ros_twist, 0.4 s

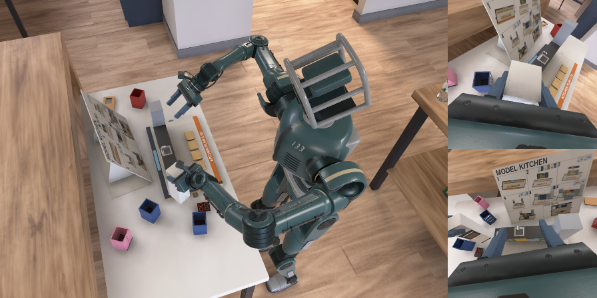R 443 -367 306, 76 12 -63, 17 -99 1, 68. L 501 -116 223, 38 -71 -59, -87 -48 1, 54. Base. Camera 589 669 1411, -20 -57 -80, -95 31 2

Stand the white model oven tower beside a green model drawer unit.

right_twist: {linear: {x: 0.000, y: 0.000, z: 0.000}, angular: {x: 0.00, y: 0.00, z: 0.00}}
right_gripper: {position: 0.068}
left_twist: {linear: {x: -0.002, y: -0.099, z: 0.004}, angular: {x: -0.03, y: 0.00, z: -0.70}}
left_gripper: {position: 0.044}
cmd_vel: {linear: {x: 0.000, y: 0.000}, angular: {z: 0.000}}
